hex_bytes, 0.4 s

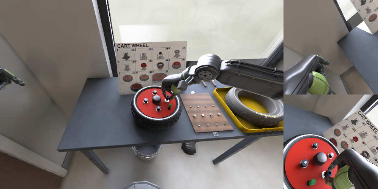R 123 391 379, 0 100 0, -69 0 72, 5, tips 15 33 124, 16 60 125, 7 45 63, -10 43 56, -22 42 51. L -436 269 269, 0 100 -1, 7 -1 -100, 72, tips 16 12 123, 15 -105 124, 6 -44 74, -10 -40 66, -21 -39 59. Base. Head -4 45. Camera 520, 0 71 71, 100 0 0

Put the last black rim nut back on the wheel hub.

7FD7FB855800800800FFF7F47918177EF876824800800800800800800800800800800800800800800800419800800800800800800800800800800800800800800800800800800800800
